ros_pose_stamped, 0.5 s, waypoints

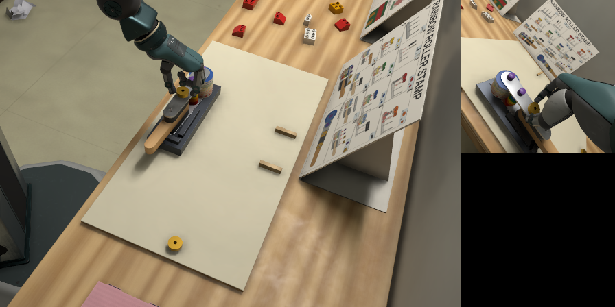R 417 -121 107, 0 0 -100, 93 -36 0, 17, tips 15 24 125, 16 68 125, 7 44 70. Base. Camera 289 -805 763, 22 59 -78, 97 -24 10
pose: {position: {x: 0.4172, y: -0.1211, z: 0.1066}, orientation: {x: -0.824, y: -0.566, z: 0.001, w: 0.002}}
gripper: {position: 0.0169}
thumb: {thumb_x: 0.0149, thumb_y: 0.0244, thumb_z: 0.1248}
index: {index_x: 0.0159, index_y: 0.0683, index_z: 0.1252}
middle: {middle_x: 0.0065, middle_y: 0.0443, middle_z: 0.0700}
base: {forward: 0.0000, left: 0.0000, turn_left: 0.000}

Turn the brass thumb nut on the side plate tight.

pose: {position: {x: 0.4171, y: -0.1213, z: 0.1066}, orientation: {x: -0.824, y: -0.566, z: 0.001, w: 0.002}}
gripper: {position: 0.0000}
thumb: {thumb_x: 0.0049, thumb_y: 0.0399, thumb_z: 0.1240}
index: {index_x: 0.0276, index_y: 0.0535, index_z: 0.1234}
middle: {middle_x: 0.0065, middle_y: 0.0443, middle_z: 0.0692}
base: {forward: 0.0002, left: 0.0000, turn_left: 0.000}
